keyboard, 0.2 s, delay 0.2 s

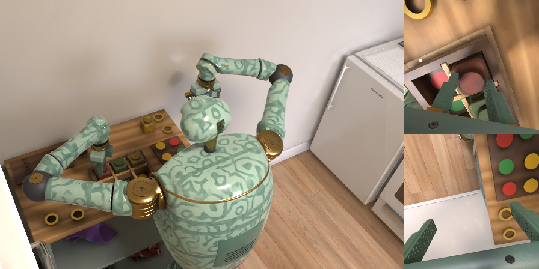R 120 1173 1315, 0 100 0, -85 0 -52, 110. L -253 1294 1068, 1 100 1, 9 -1 100, 39. Base. Camera 2238, 7 71 70, 100 -10 0

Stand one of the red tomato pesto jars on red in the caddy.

L> d1 f1 z14
